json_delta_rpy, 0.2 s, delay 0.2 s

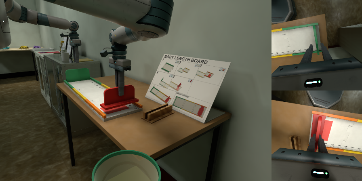R 533 7 110, 0 0 -100, -11 99 0, 12. L 469 686 176, 0 -1 -100, -9 100 -1, 36. Base. Camera 204 -730 383, 47 83 -31, 87 -49 1

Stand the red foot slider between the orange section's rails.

{"right": {"position": {"x": 0.0, "y": 4.3, "z": -0.8}, "grip": 0.00}}
